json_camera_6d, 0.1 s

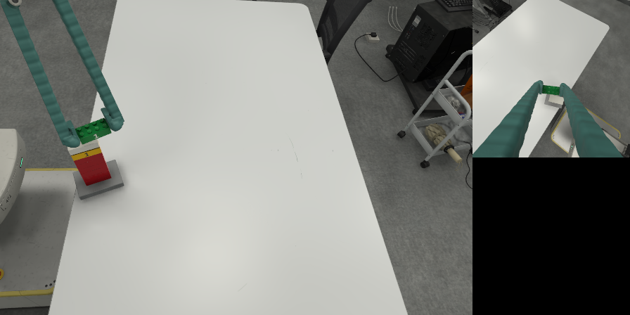R -300 -65 717, 13 79 60, -84 41 -36, 63. Camera 825, 10 -57 -82
{"arm": {"position": [-0.300, -0.065, 0.717], "rotation": [0.528, 0.454, -0.718, -0.839, 0.412, -0.356], "gripper": 0.063}}

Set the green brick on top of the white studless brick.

{"arm": {"position": [-0.338, -0.072, 0.721], "rotation": [0.457, 0.503, -0.734, -0.886, 0.333, -0.324], "gripper": 0.053}}
